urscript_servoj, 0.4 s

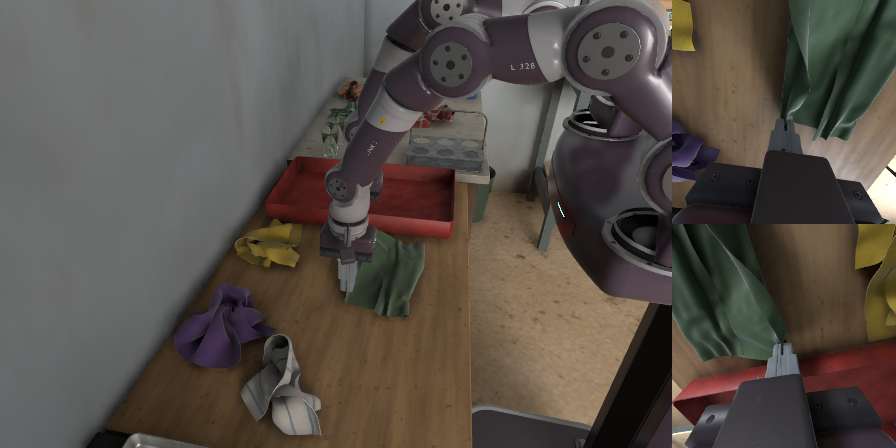R joints -6 66 -2 91 -1 24 -84, 509 -146 838, 1 0 -100, 100 0 1, 2. L joints -17 45 44 61 1 29 -72, 485 58 831, 1 -1 -100, -100 -3 -1, 2. Torso joints 769. Base. Camera 319 734 1419, 22 -81 -55, -97 -26 -2
servoj([-0.0979, 1.1498, -0.0268, 1.5930, -0.0122, 0.4146, -1.4621]) # right
rq_move(250) # right
servoj([-0.2970, 0.7850, 0.7730, 1.0563, 0.0126, 0.5073, -1.2543]) # left
rq_move(250) # left
set_torso([0.769])
set_base([0.000, 0.000, 0.0000])

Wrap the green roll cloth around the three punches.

servoj([-0.1104, 1.0113, -0.0101, 1.7244, -0.0095, 0.4103, -1.4306]) # right
rq_move(251) # right
servoj([-0.2900, 0.6457, 0.8136, 1.1672, 0.0107, 0.4981, -1.2597]) # left
rq_move(255) # left
